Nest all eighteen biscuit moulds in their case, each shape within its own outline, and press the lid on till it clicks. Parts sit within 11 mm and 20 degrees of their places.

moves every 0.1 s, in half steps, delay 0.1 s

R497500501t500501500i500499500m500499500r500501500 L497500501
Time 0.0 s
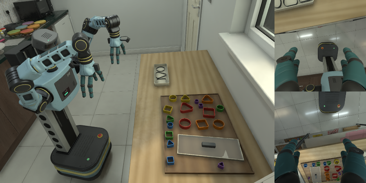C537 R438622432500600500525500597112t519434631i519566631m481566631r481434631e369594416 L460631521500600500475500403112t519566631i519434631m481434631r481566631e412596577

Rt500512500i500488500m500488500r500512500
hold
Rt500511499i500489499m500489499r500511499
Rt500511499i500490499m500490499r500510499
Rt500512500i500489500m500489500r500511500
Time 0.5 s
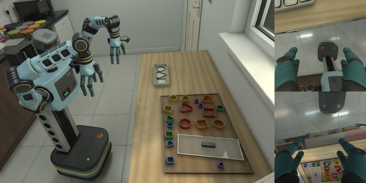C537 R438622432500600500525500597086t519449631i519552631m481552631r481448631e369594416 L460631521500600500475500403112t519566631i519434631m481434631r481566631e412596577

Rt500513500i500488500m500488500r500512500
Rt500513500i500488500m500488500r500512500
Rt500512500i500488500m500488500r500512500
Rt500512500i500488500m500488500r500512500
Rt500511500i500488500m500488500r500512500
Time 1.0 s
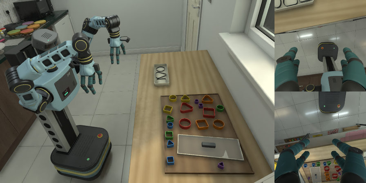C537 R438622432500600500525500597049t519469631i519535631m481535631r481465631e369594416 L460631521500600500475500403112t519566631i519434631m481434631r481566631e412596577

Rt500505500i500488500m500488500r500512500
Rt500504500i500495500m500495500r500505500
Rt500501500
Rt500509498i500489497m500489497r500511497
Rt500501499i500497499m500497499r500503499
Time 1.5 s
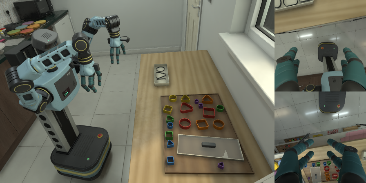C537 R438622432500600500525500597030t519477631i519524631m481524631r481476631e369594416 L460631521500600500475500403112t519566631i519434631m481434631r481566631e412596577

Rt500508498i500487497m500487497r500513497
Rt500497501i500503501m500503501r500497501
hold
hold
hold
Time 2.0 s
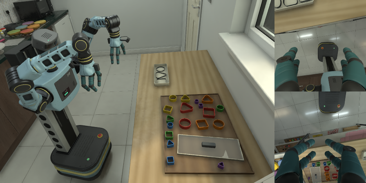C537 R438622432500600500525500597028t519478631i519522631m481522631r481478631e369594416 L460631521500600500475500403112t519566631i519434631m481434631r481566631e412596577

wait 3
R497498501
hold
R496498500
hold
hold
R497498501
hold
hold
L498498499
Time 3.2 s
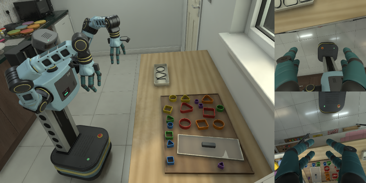C537 R438622432500600500525500597030t519477631i519523631m481523631r481477631e368594416 L460631521500600500475500403112t519566631i519434631m481434631r481566631e412596577

R497494501 L498492499
R497484501e502486501 L497484501e501486498
R497472501e502472501 L497470501e503472499
R497458501e503456499 L497458501e502456501
R498446499e502448501 L497446501e503448499
R498434499e505444504 L497436501e502442496
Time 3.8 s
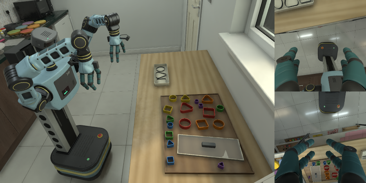C537 R438618433500600500525500597030t519477631i519523631m481523631r481477631e368588416 L460626521500600500475500403112t519566631i519434631m481434631r481566631e412590577

R498430499e507442505 L499430502e502442494
R497434501e505442504 L500434500e502442494
R497438501e504442502 L498438499e502442496
R497440501e502442501 L497440501e501442498
R497440501e504442502 L497440501e501442498
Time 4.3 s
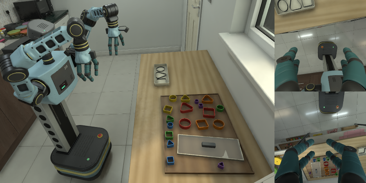C537 R438605432500600500525500597030t519477631i519523631m481523631r481477631e369577416 L460613521500600500475500403112t519566631i519434631m481434631r481566631e412579576

R497442501e502444501 L497442501e503442499
R497442501e502444501 L497442501e503444499
R497444501e503444499 L497444501e503444499
R497442501e502444501 L497442501e501444498
R497444501e502444501 L497444501e501444498
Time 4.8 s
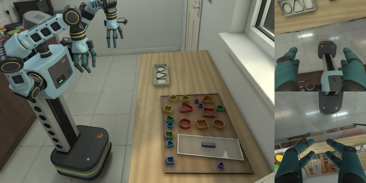C537 R438594432500600500525500597030t519477631i519523631m481523631r481477631e369566416 L460602521500600500475500403112t519566631i519434631m481434631r481566631e412568576

R498442499e504444502 L497442501e502444496
R498444499e502444501 L498444499e503444499
R497440501e504444502 L498440499e503442497
R497440501e502442501 L498440499e503442499
R497440501e502442501 L497440501e501442498
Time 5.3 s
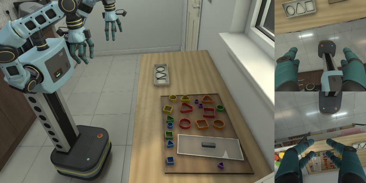C537 R438582432500600500525500597030t519477631i519523631m481523631r481477631e369555416 L460591521500600500475500403112t519566631i519434631m481434631r481566631e412556576

R497444501e503442499 L497444501e503442499
R497440501e502442501 L497440501e501442498
R497442501e503442499 L497442501e503442499
R497442501e503442499 L497442501e503442499
R497448501e502442496 L497448501e502442501
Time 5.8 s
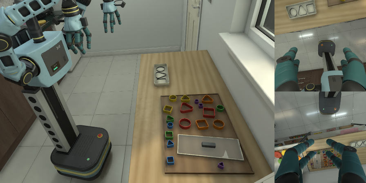C537 R438571432500600500525500597030t519477631i519523631m481523631r481477631e369543416 L460580521500600500475500403112t519566631i519434631m481434631r481566631e412545576

R497458501e500448496 L497456501e501448503
R497470501e500462496 L497468501e502462501
hold
R498490499
hold
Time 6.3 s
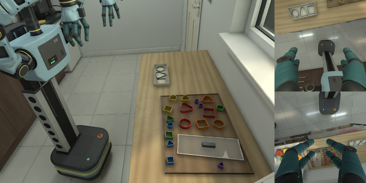C537 R438565433500600500525500597030t519477631i519523631m481523631r481477631e368536415 L460573521500600500475500403112t519566631i519434631m481434631r481566631e412538577

hold
hold
hold
B501498505
B503496514
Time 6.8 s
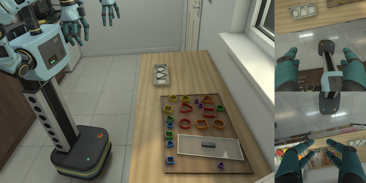C537 R439564433500600500525500597030t519477631i519523631m481523631r481477631e369536415 L460573521500600500475500403112t519566631i519434631m481434631r481566631e412538577

B506493524
B508490533
R500500500 B510486541
B512484549
B514482557
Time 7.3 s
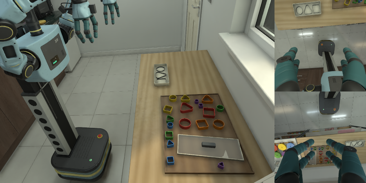C537 R451564439500600500512500599030t519477631i519523631m481523631r481477631e384536413 L461573529500600500488500401112t519566631i519434631m481434631r481566631e405538578

B516481564
B518479570
B519477575
B520476579
B521475581
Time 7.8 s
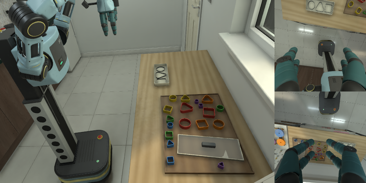C537 R470564454500600500489500599030t519477631i519523631m481523631r481477631e407536413 L459573544500600500511500401112t519566631i519434631m481434631r481566631e395538579

B521475583
B521475584
B521475583
B521475582
B520476579
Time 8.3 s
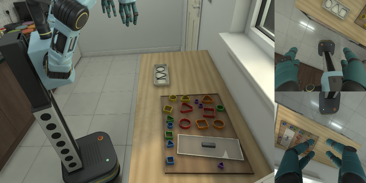C537 R489564479500600500459500591030t519477631i519523631m481523631r481477631e442536421 L451573562500600500541500409112t519566631i519434631m481434631r481566631e380538576

B519477575
B518479570
B516480565
B514482559
B512484551
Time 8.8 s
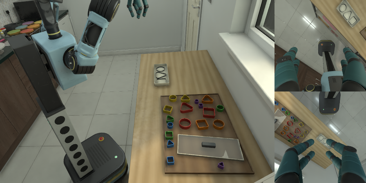C537 R498564505500600500437500577030t519477631i519523631m481523631r481477631e469536437 L440573575500600500563500422112t519566631i519434631m481434631r481566631e367538570

B511487543
B509489534
B506492525
B503495516
hold
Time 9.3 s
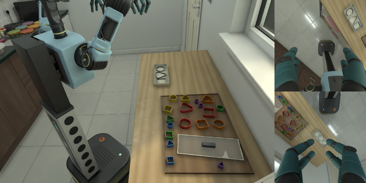C537 R501564519500600500427500568030t519477631i519523631m481523631r481477631e482536449 L434573580500600500573500432112t519566631i519434631m481434631r481566631e361538565

hold
hold
hold
hold
hold
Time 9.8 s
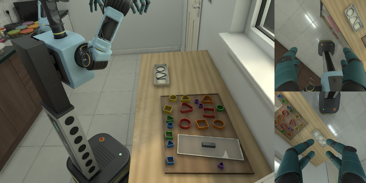C537 R500564519500600500427500568030t519477631i519523631m481523631r481477631e482536450 L433573580500600500573500432112t519566631i519434631m481434631r481566631e361538565

hold
hold
hold
R497502501
R495508507501496503500
R491516516503492503500
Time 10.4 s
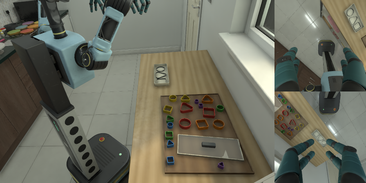C537 R500564519500600500427500568030t519477631i519523631m481523631r481477631e482536450 L433573580500600500573500432112t519566631i519434631m481434631r481566631e361538565

R488524525504486506500e520516515
R481534536507482509500e529522518
R477544547510476513500e538530524
R469552554513472516500e543538526
R463556560516468519500e549546528
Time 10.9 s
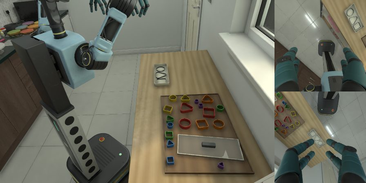C537 R497570526494600503420494559030t519477631i519523631m481523631r481477631e487540453 L433573580500600500573500432112t519566631i519434631m481434631r481566631e361538565

R454560566521466523500e553556530
R446560569526464526500e557564530
R441558571533464531500e560574527
R437552571538464535500e561586525
R437542570544466540500e563596521
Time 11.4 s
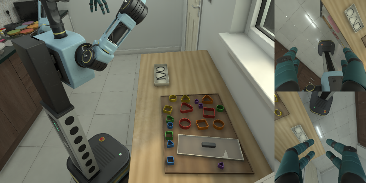C537 R488582540477596514411473537030t519477631i519523631m481523631r481477631e498552459 L433573580500600500573500432112t519566631i519434631m481434631r481566631e361538565

R439530566550470542500e560608516
R450514560557476545500e559618509
R463498554564484545500e554626496
R484482545567492547500e547634485
R511468537572502546500e539638473
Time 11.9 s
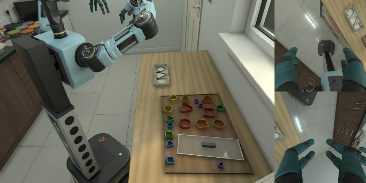C537 R477586552450580534417445509030t519477631i519523631m481523631r481477631e507569461 L433573580500600500573500432112t519566631i519434631m481434631r481566631e361538565

R542456524575514543500e531644461
R576450509579526540500e521642448 Le504500500
R609448492578536536500e509642435
R639450472576548531500e499632424
R658456452571556527500e487624415
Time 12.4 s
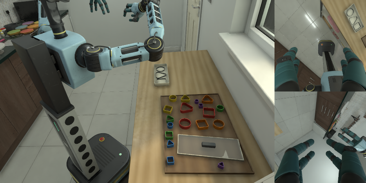C537 R485578558438538569435426482030t519477631i519523631m481523631r481477631e513595454 L433573580500600500573500432112t519566631i519434631m481434631r481566631e361538565

R663464432565562526500e477614409
R655476421557562534500e466606408
R637486413551556549500e456600411
R616500411548548569500e447596418
R601514409545540587500
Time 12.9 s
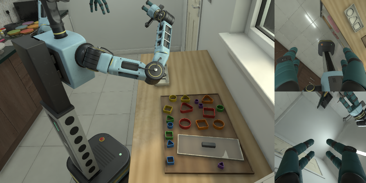C537 R517570545470487595446421472030t519477631i519523631m481523631r481477631e507621433 L433573580500600500573500432112t519566631i519434631m481434631r481566631e361538565

R599532404541534601500
R600548396539534606500
R605566385536536608500
R607582375533538606500
R604596365530542603500
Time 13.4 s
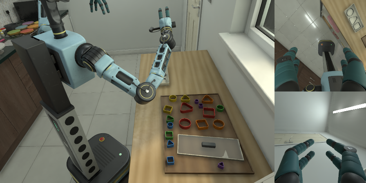C537 R536575528508459591490409459030t519477631i519523631m481523631r481477631e496633420 L433573580500600500573500432112t519566631i519434631m481434631r481566631e361538565

R597606358526544597500
R590612347524550594500
R595616318527562597500e409496416
R608618272535580600500e406498427
R613622226541598601500e407506447
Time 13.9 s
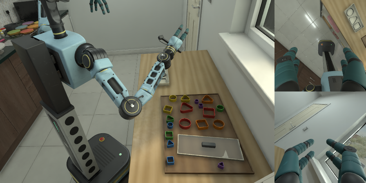C537 R560597496565469569533430437030t519477631i519523631m481523631r481477631e475636400 L433573580500600500573500432112t519566631i519434631m481434631r481566631e361538565

R597626196546608599500e413516469
R564630189549610593500e421524487
R521638202551606588500e428532503
R483642228549600582500e436536513
R448644261548590578500e445534519
